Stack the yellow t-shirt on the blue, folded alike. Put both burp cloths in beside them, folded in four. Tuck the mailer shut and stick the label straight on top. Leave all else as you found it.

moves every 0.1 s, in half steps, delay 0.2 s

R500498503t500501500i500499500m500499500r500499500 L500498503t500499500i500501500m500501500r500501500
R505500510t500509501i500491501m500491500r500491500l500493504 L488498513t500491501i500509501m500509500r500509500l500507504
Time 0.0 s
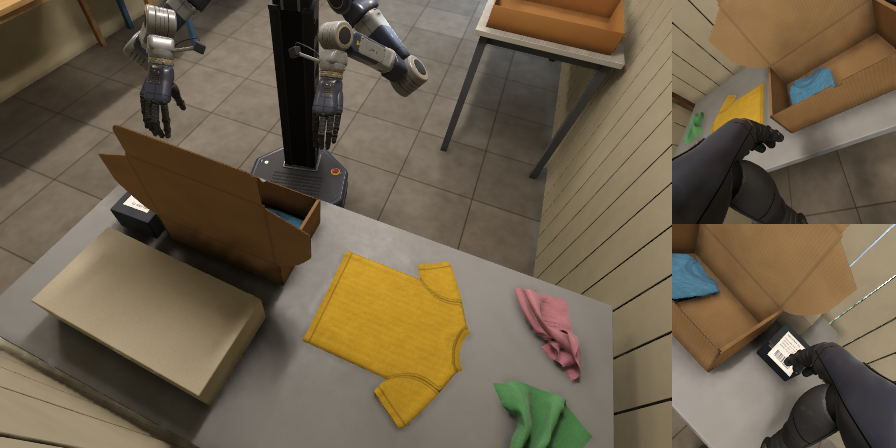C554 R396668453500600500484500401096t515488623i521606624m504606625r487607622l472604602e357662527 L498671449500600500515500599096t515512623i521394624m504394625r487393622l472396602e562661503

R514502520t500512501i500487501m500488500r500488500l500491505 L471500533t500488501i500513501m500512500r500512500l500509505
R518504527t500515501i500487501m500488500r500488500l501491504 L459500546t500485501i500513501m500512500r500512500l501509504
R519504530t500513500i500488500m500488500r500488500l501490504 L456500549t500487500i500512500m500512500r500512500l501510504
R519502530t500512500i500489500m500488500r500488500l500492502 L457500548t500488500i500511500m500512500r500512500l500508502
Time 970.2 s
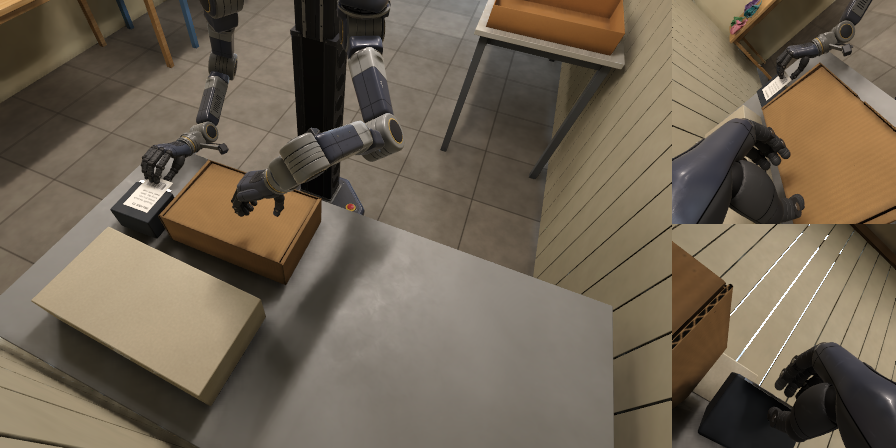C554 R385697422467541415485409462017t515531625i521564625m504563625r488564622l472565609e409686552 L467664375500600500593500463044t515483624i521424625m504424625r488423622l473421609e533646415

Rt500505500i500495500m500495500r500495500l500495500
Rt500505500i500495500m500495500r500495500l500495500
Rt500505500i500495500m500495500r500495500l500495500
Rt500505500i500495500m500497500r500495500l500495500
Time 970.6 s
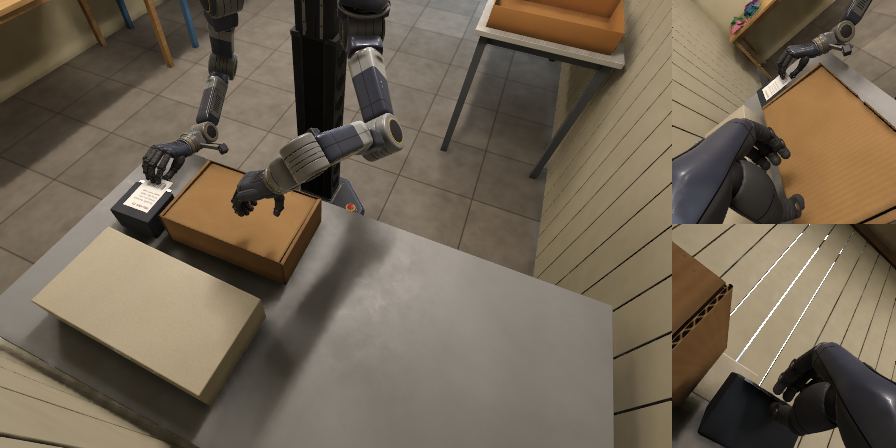C554 R385697422467541415485409462005t515537625i521557625m504557626r488558622l472559609e409686552 L467664375500600500593500463044t515483624i521424625m504424625r488423622l473421609e533646415

Rt500502499i500498499m500499499r500494500l500495500
Rt500507497i499497498m500498498
Rt501512495i499495497m500496498r500498499
Rt501515494i499493497m500496498r500497498
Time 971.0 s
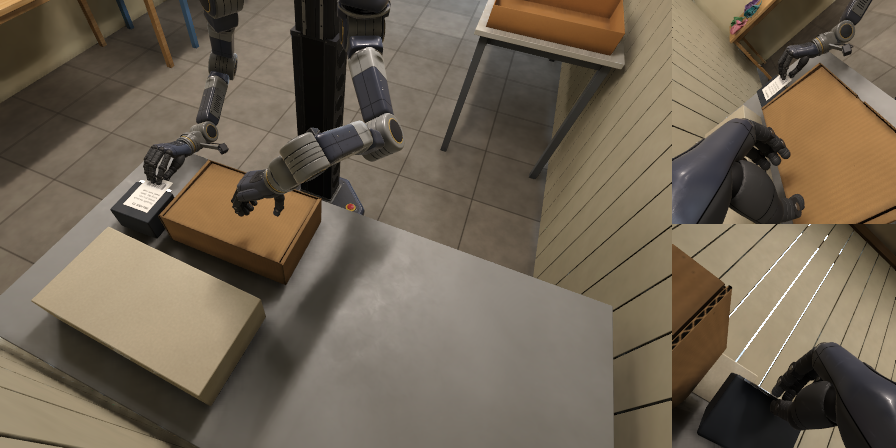C554 R385697422467540415485408463000t515540624i521555625m504555625r487553622l472553609e409686552 L467664375500600500593500463044t515483624i521424625m504424625r488423622l473421609e533646415

Rt501513495i500493498
Rm500496498
hold
hold
hold
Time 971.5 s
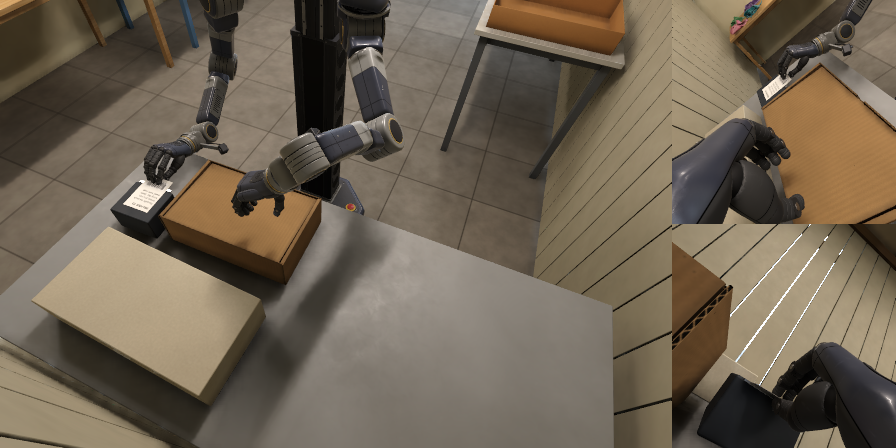C554 R385697422467540415485408463000t515542624i521554625m504555625r487553622l472552609e409686552 L467664375500600500593500463044t515483624i521424625m504424625r488423622l473421609e533646415

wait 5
R501498501
R501494501503500500500
R500492500504500498500
R500490500503500497500
R500490500504500498500m500497499r501496498
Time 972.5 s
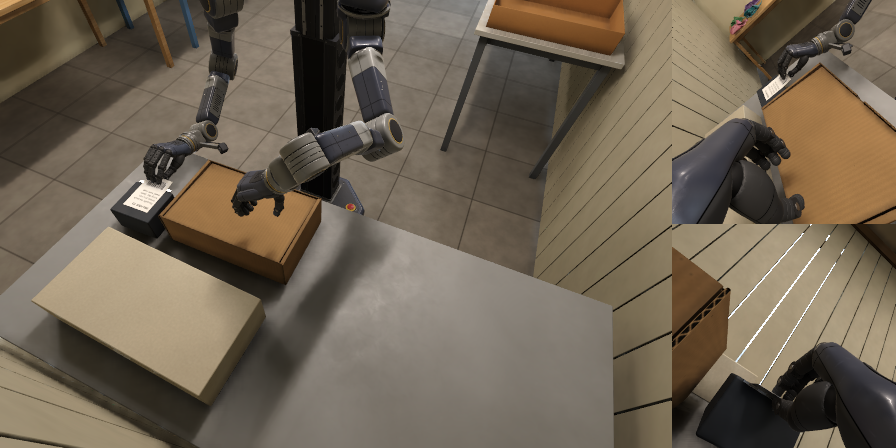C554 R385695422467542415485409461000t515542624i521554625m504554625r487553622l472552609e409686552 L467664375500600500593500463044t515483624i521424625m504424625r488423622l473421609e533646415

R500488500
R500488500501500499500
R500490500503500497500
R500490500504500498500
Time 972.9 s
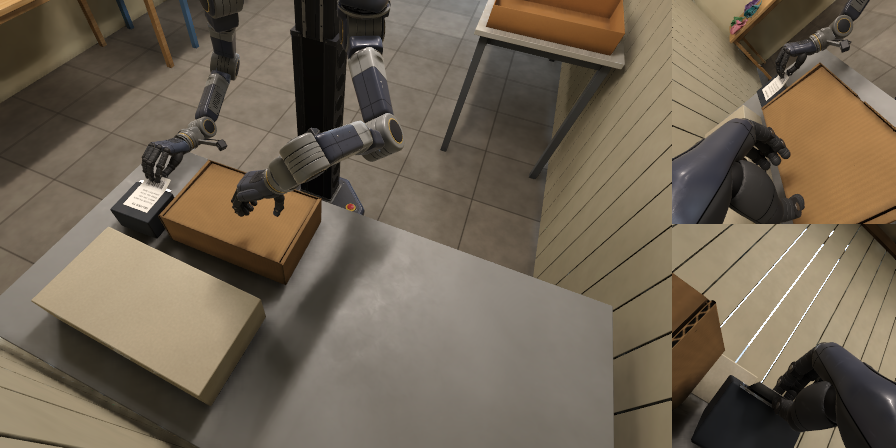C554 R385694421468544416484410459000t515543623i521554625m504554625r487551621l472552609e411686552 L467664375500600500593500463044t515483624i521424625m504424625r488423622l473421609e533646415

R499488499504500498500
R499488499504500498500
R499490499504500498500t501511496r501500500
R499490499504502498500
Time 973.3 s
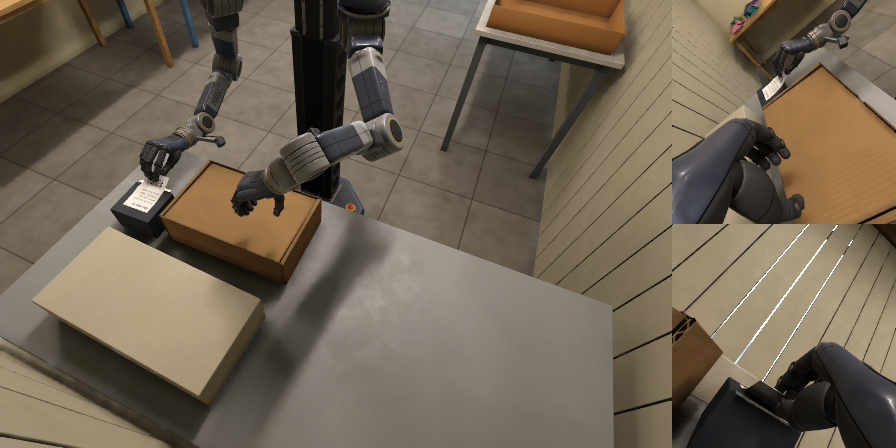C554 R385691421469548418483412455000t515543623i521554625m504554625r488550620l472552609e413687552 L467664375500600500593500463044t515483624i521424625m504424625r488423622l473421609e533646415

R499490499504502498500t501510497r500501501
R500492500
hold
R500498503
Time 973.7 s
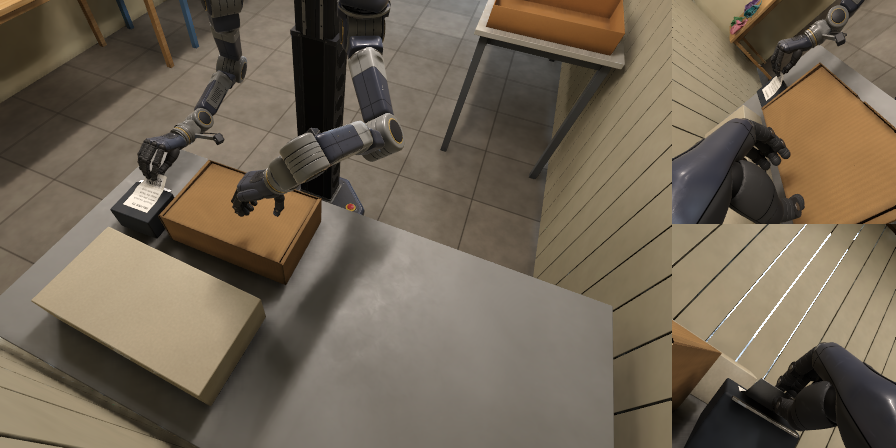C554 R385690420468550419482413453000t515543624i521554625m504555625r488551621l472552609e416688551 L467664375500600500593500463044t515483624i521424625m504424625r488423622l473421609e533646415

hold
Ri499492497
R500496500
R499492499
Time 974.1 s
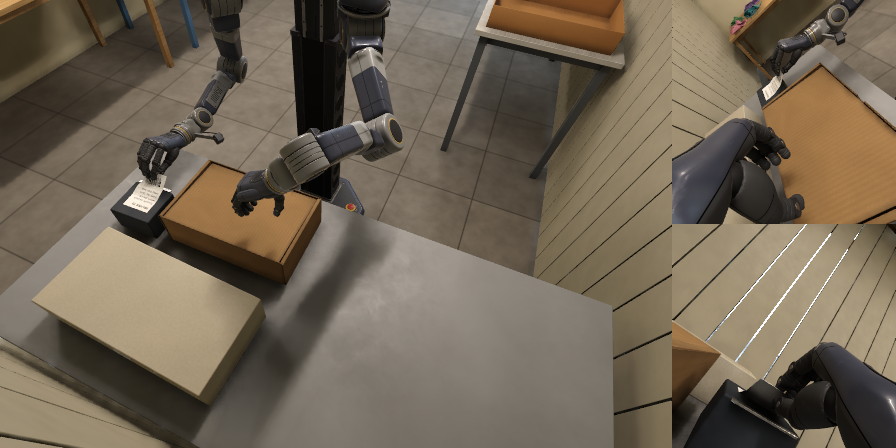C554 R385690420468550419482413453000t515544624i521554625m504555625r488551621l472552609e416688551 L467664375500600500593500463044t515483624i521424625m504424625r488423622l473421609e533646415

R499490499
R499490499
R499490499
R499490499
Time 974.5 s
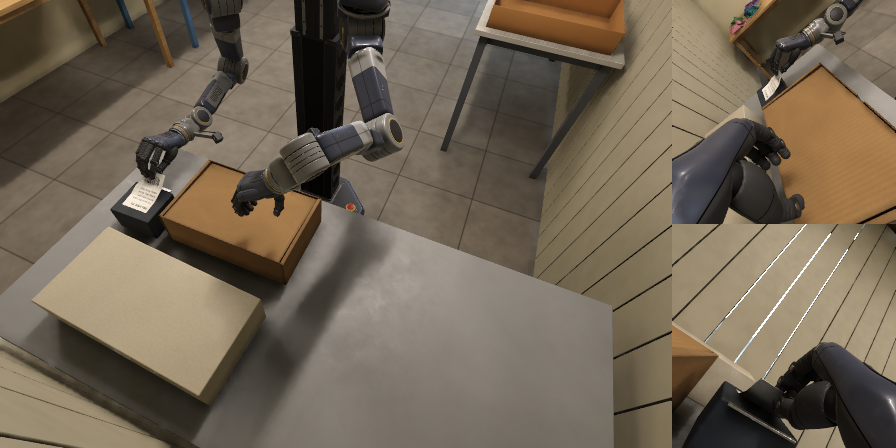C554 R384688420468550419482413453000t515544624i521554625m504555625r488551621l472552609e418688550 L467664375500600500593500463044t515483624i521424625m504424625r488423622l473421609e533646415

R500490500
R501490499
R500490497
R499490499
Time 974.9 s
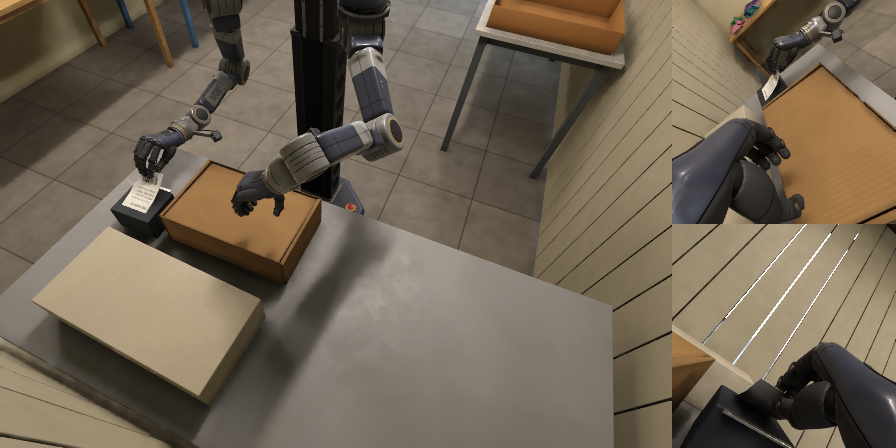C554 R384686419468550419482413453000t515544624i521554625m504555625r488551621l472552609e419689549 L467664375500600500593500463044t515483624i521424625m504424625r488423622l473421609e533646415

R499490499
R499490499
R499490499500498500500
R499488499
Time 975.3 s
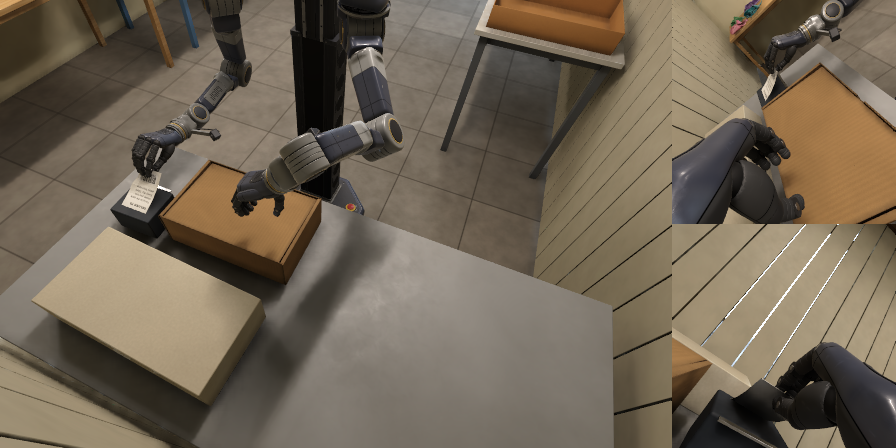C554 R383684418469550419482413453000t515544624i521554625m504555625r488551621l472552609e421689547 L467664375500600500593500463044t515483624i521424625m504424625r488423622l473421609e533646415

R501488499
R500490500
R500490500
R500490500497500500500t500509496m501496498
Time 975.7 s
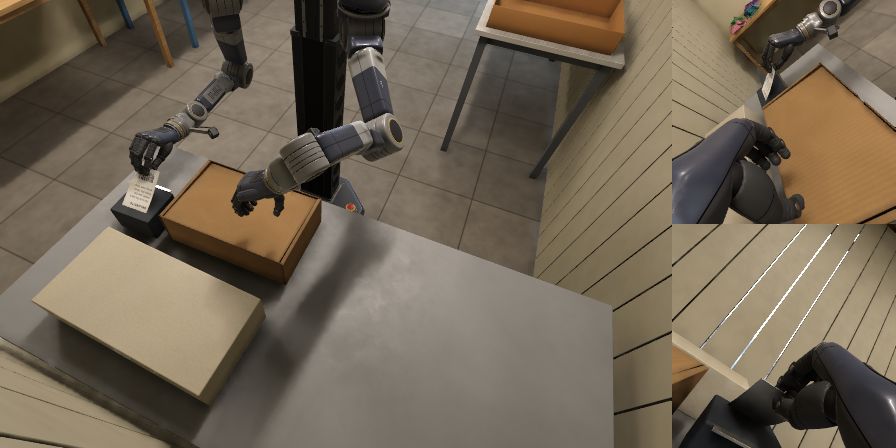C554 R383682417469550419482413453000t515544624i521554625m504555625r488551621l472552609e422690546 L467664375500600500593500463044t515483624i521424625m504424625r488423622l473421609e533646415

R499488499
R500490500499500501500
R500488500
R500488500497500500500
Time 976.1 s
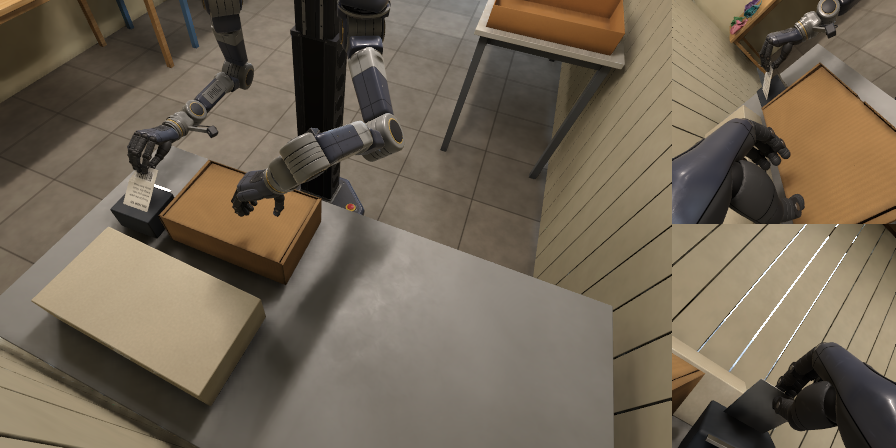C554 R383680417469549418482413454000t515543623i521554625m504555625r488551621l472552609e422690545 L467664375500600500593500463044t515483624i521424625m504424625r488423622l473421609e533646415

R499488501
R500490500499500501500
R500492500
hold
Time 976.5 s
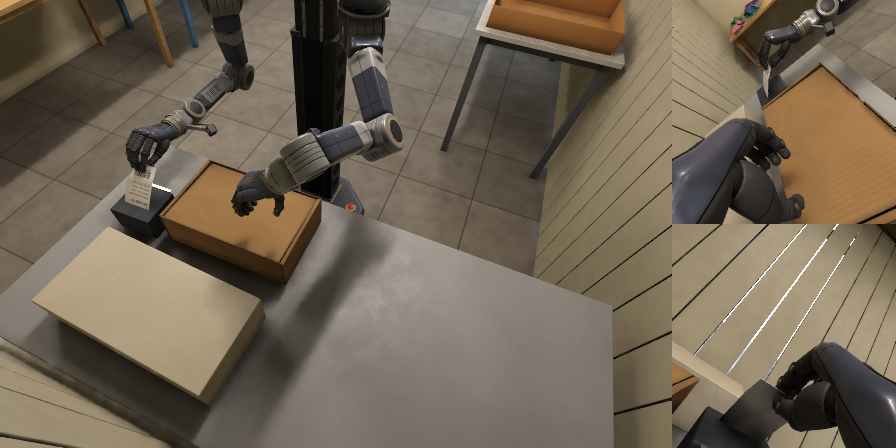C554 R383678416468548418483412456000t515543623i521554625m504555625r488551621l472552609e423690544 L467664375500600500593500463044t515483624i521424625m504424625r488423622l473421609e533646415

hold
R503486505497500500500
R508474509494502500500
R509470511496502502500
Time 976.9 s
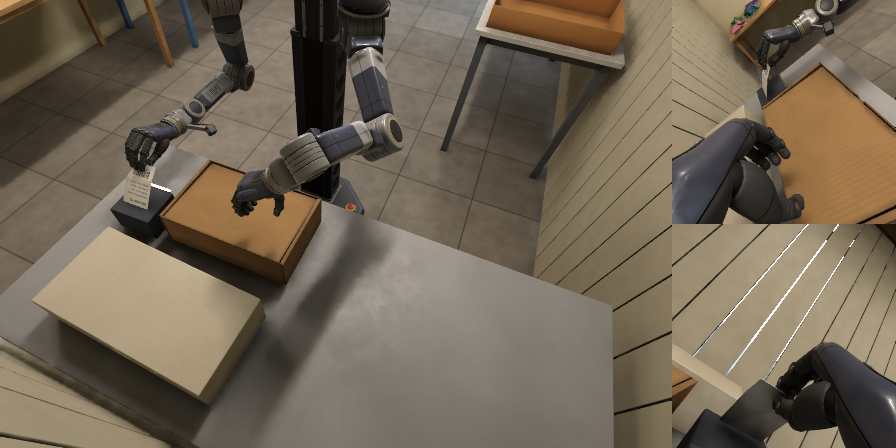C554 R383676417468546417483411457000t515543623i521554625m504555625r488551621l472552609e423690544 L467664375500600500593500463044t515483624i521424625m504424625r488423622l473421609e533646415

R510470509496500502500
R510470509495500503500
R510472509495500503500
R508472509494500500500
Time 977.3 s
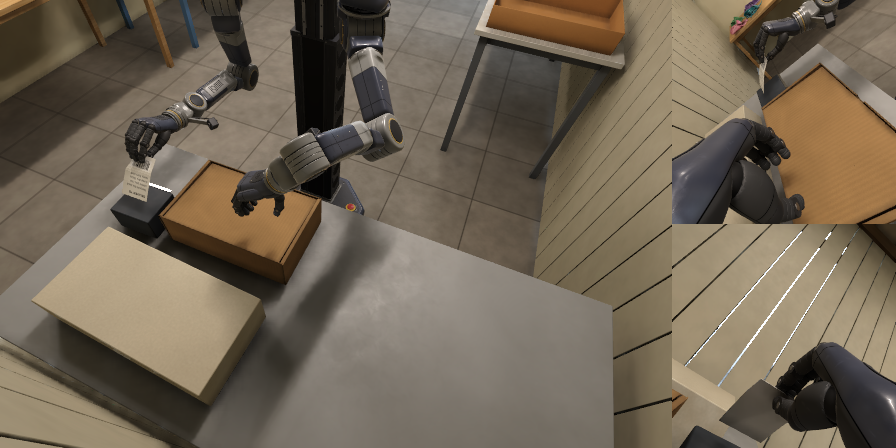C554 R385670418467543416484410460000t515543623i521554625m504555625r488551621l472552609e426690544 L467664375500600500593500463044t515483624i521424625m504424625r488423622l473421609e533646415

R508472509
R506482505497500500500
R503492503499502501500
Rt501509497
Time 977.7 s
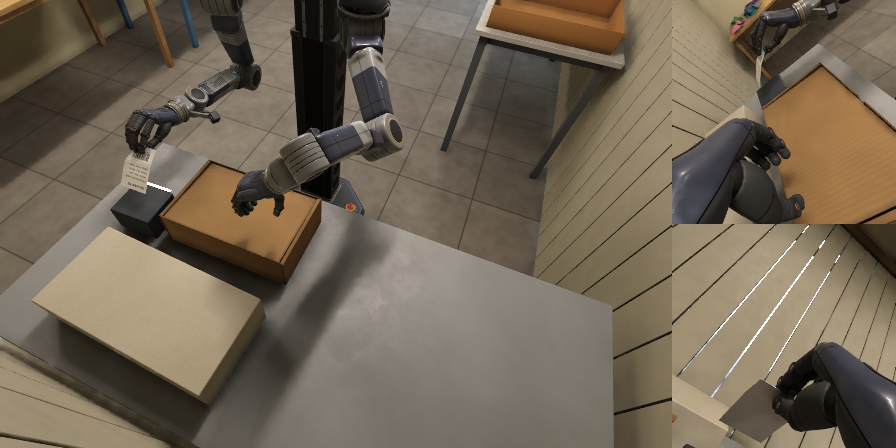C554 R386665420467541415484409463000t515543623i521554625m504555625r488551621l472552609e429690544 L467664375500600500593500463044t515483624i521424625m504424625r488423622l473421609e533646415

R500500503500500500500
R500500503
hold
R511498499
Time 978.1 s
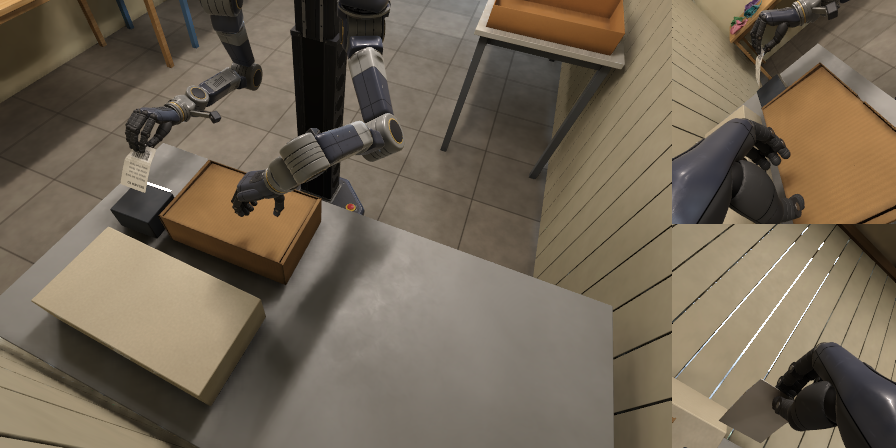C554 R386665420466540415485409463000t515543624i521554625m504555625r488551621l472552609e429690544 L467664375500600500593500463044t515483624i521424625m504424625r488423622l473421609e533646415

R531498493
R543498488e505502494
R553498486
R560500484
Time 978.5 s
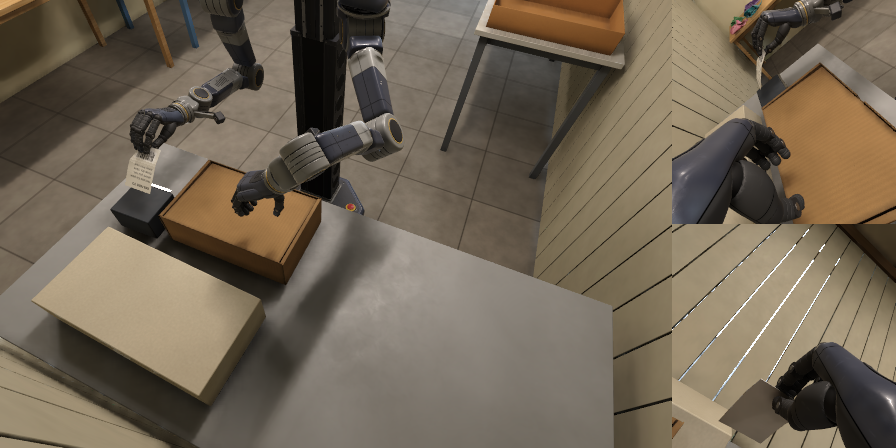C554 R394664417466540415485408463000t515543624i521554625m504555625r488551621l472552609e431690544 L467664375500600500593500463044t515483624i521424625m504424625r488423622l473421609e533646415

R559500483
R559498483
R560498484500502500500
R560498484
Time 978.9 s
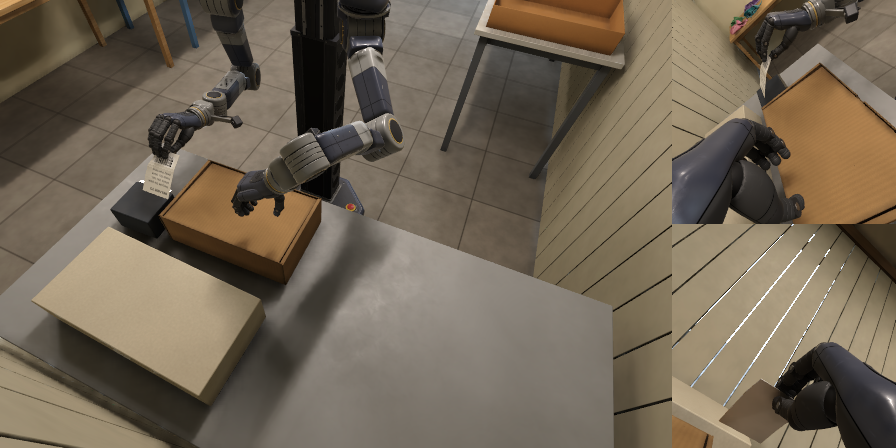C554 R405664414466540415485409463000t515543624i521554625m504555625r488551621l472552609e428691542 L467664375500600500593500463044t515483624i521424625m504424625r488423622l473421609e533646415

R560498484
R559498483
R554500484
R550502486
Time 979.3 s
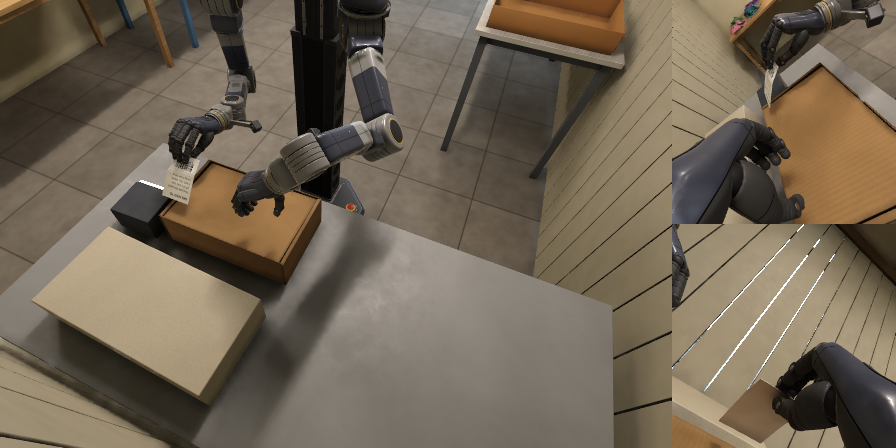C554 R420664409465540415485409463000t515543624i521554625m504555625r488551621l472552609e426692536 L467664375500600500593500463044t515483624i521424625m504424625r488423622l473421609e533646415

R549502487
R549502487
R549502487
R549502487
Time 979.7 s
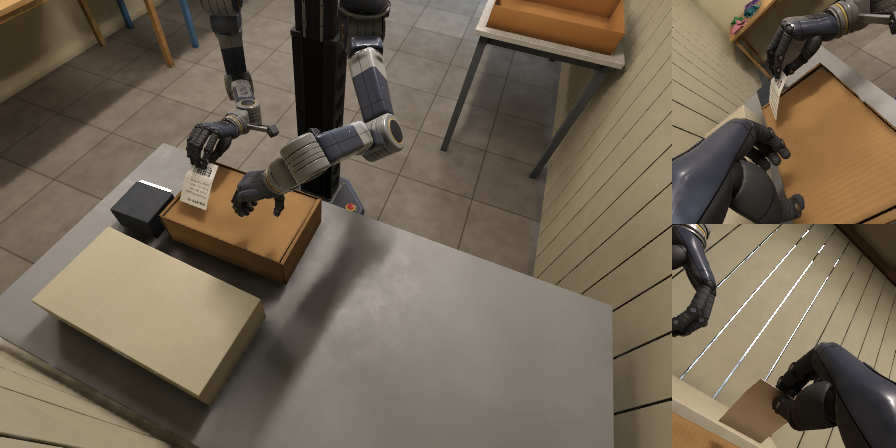C554 R431665406465540415485409463000t515543624i521554625m504555625r488551621l472552609e424693530 L467664375500600500593500463044t515483624i521424625m504424625r488423622l473421609e533646415

R547504486
R550504486
R549502487
R545502489501502499500
